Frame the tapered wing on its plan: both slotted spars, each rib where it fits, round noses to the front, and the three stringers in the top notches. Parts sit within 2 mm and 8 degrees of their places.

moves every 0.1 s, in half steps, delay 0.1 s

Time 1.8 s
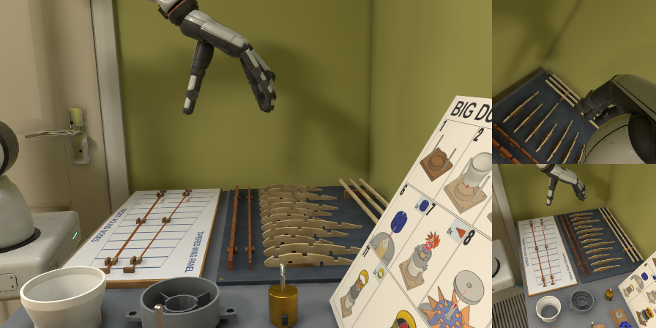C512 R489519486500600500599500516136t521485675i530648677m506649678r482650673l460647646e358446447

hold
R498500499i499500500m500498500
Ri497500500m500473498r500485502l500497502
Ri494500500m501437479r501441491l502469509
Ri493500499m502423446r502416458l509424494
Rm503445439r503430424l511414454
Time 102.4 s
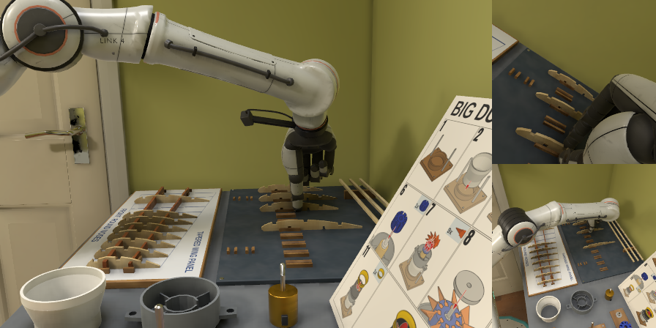C512 R525570478500599511511489599000t521555678i524577679m509562606r486557594l470555585e430487408

Rt501508497i501491497m500499495r500500496l501500496
R498496499r500500496l501501496
R497482498m500500495r500500496l501501496
R494466498m500500495r500500496l501501496
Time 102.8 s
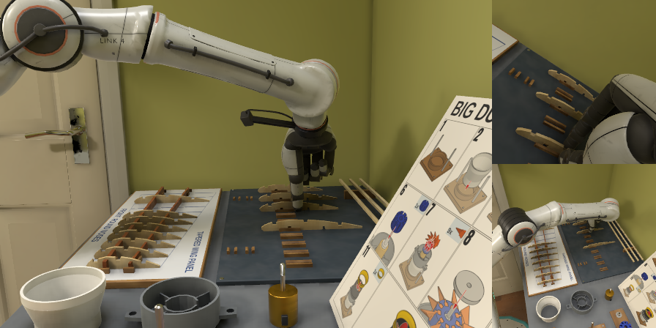C512 R525570478500599511511489599000t521555677i523576679m509561601r486557590l470556581e429487408

R476454502r500500496
R451454505m500500496r500501496l500501497
R424466510m500500496r500501496l500501497
R405484513
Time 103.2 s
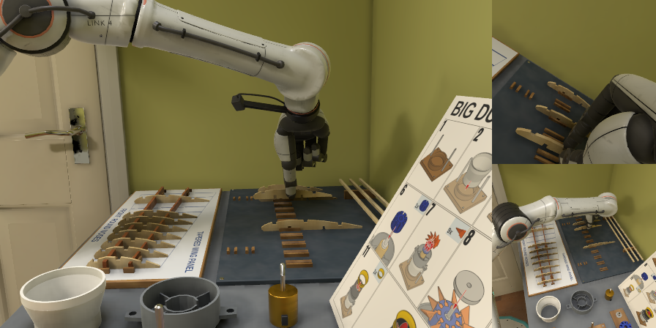C512 R518561479500599511512489599000t521555677i523576679m509561595r486557585l470557577e421475407

R394494515m500500496r499501496l500501497
R392496513
R392498513499500502500m500501497r499501497l500501498
R395498513m500502498r500502498l500501499
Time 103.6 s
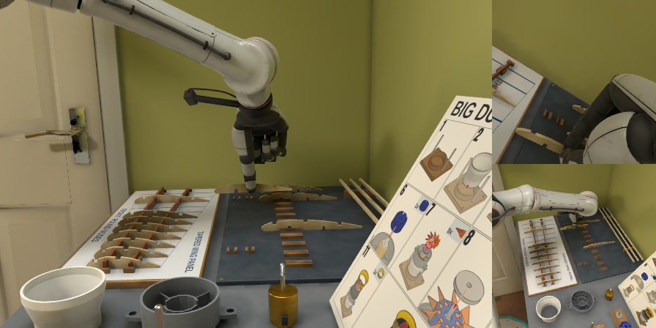C512 R495560482501599511512489599000t521555677i523576679m509561591r486558581l469559573e404461406

R394498515
R394498515
R396498514i501493497m500501499r499502499
R396498514
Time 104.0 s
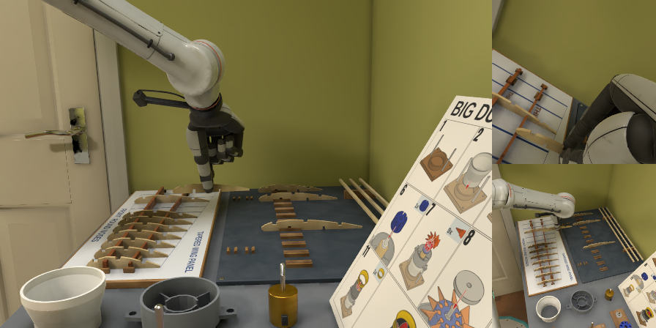C512 R471560486501599511512489599000t521555677i523576679m509563589r486560580l469559573e388452403

R410502512
R431508508
R459516504
R479520501
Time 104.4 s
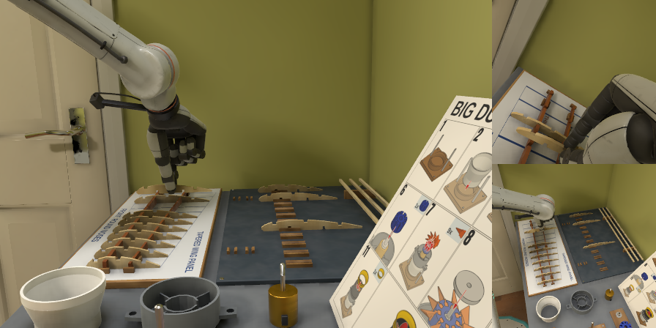C512 R454561488501599510512490599000t521555677i523576678m509564589r485561579l469560572e379449401

hold
hold
R500498497
hold
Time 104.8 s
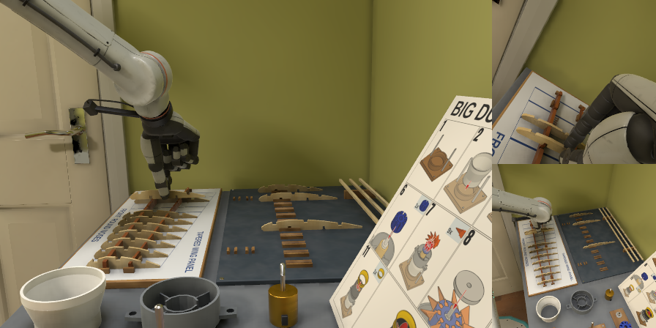C512 R453564489500599510512490599000t521555677i523576678m509564589r485561579l469560572e380449401

hold
hold
hold
R500500497497500500500
R500504497
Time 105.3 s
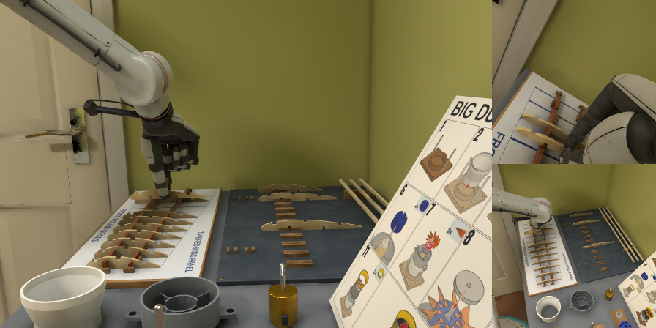C512 R453564489500600509512491599000t521555677i523576678m509564589r485561579l469560572e380449401

R500508497
R500510497500498500500
R500508497
R498508499
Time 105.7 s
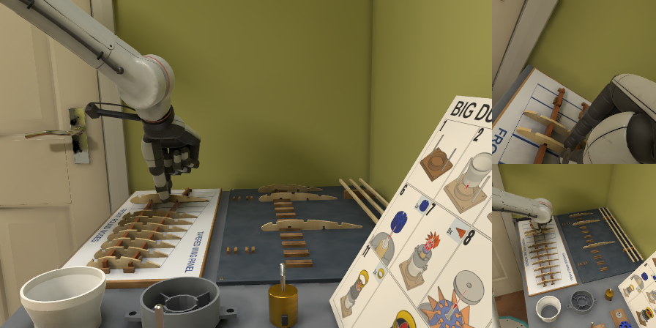C512 R453566489499600509511491599000t521555677i523576678m509564589r485561579l469560572e382449402

R498508499
R498508499
R500508497
R500508497
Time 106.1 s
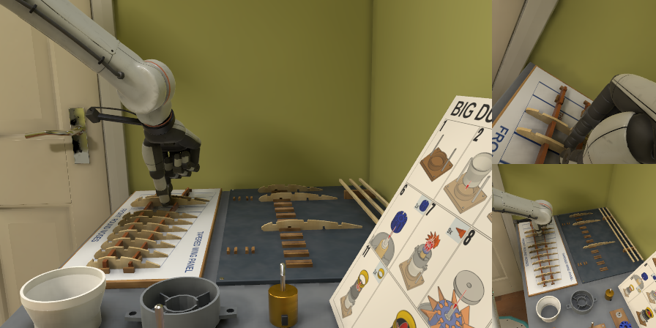C512 R453568489499600509511491599000t521555677i523576678m509564589r485561579l469560572e383450403

hold
hold
hold
Rt500504499i500496499
Rt501500500i500499500
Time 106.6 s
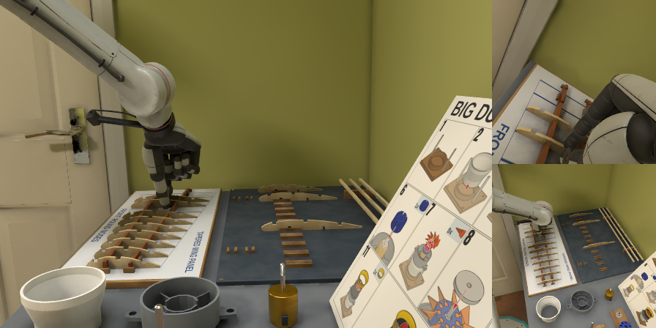C512 R453569489500600509511491599000t521555677i523576678m509564589r485561579l469560572e383450403

Rt500499500i500501500
Rt500498500i500501500
Rt500498500i500502500
Rt500497500i499503500
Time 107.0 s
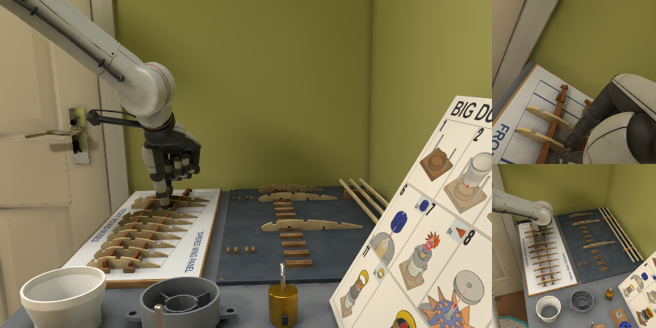C512 R453569489500600509511491599000t521553677i523578679m509564589r485561579l469560572e383450403

Rt500492500i499509500m500499506r500498505l501497503
Rt500493500l500498504
Ri499507500m500498511r500498510l501497508
Rm499500506r500499507l500500505
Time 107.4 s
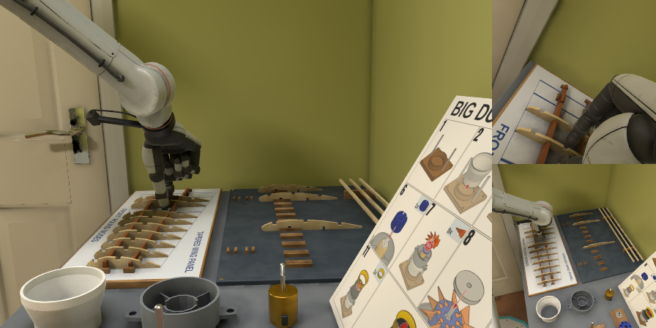C512 R453569489500600509511491599007t521546677i522586678m509563596r486559585l469557577e383450403

Rm499502505r500500505l501500503
Rt500499500m500500503r500500503l501500502
R498488499m500500503r500500503l501500502
R500470497m500500503l500500502
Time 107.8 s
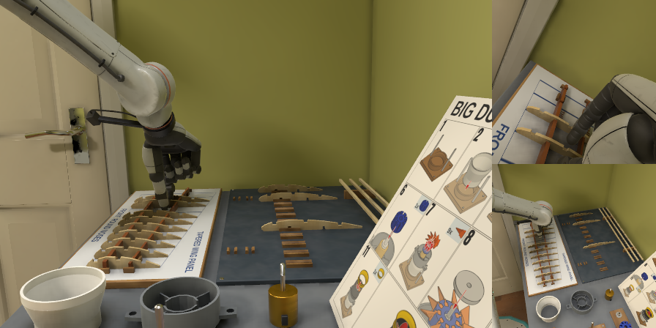C512 R453568489499600509511491599008t521545677i522587678m509563602r486558592l470556582e383450403

R518458499m500500503r500499502l500500502
R548456503
R577466508m500499502
R593484510t500501500l501499501
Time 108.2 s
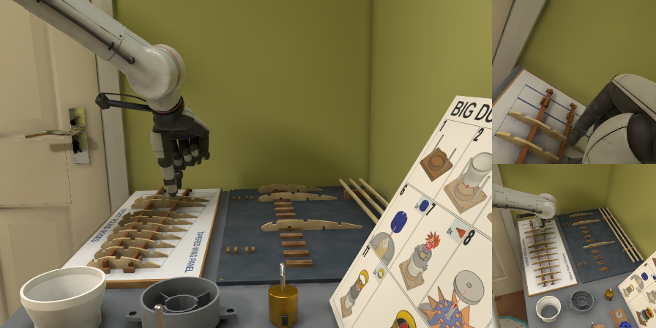C512 R462560490500600509511491599008t521545677i522587678m509562605r486557593l469556584e386451404

R603496510
R603500510503502500500
R606498510
R601498509
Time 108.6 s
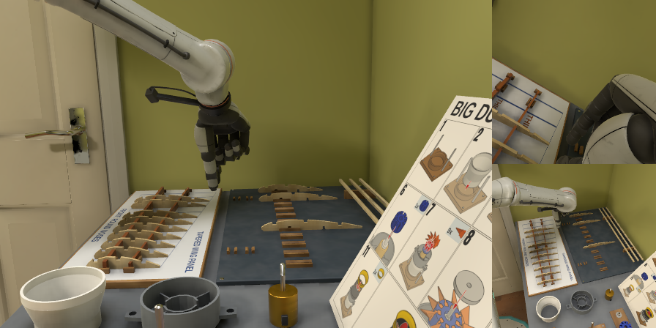C512 R485560493498600509511491599007t521546677i522587678m509562606r486557594l470555584e402461409

R603496510502500497500
R602498512
R597498511
R592498512502502497500
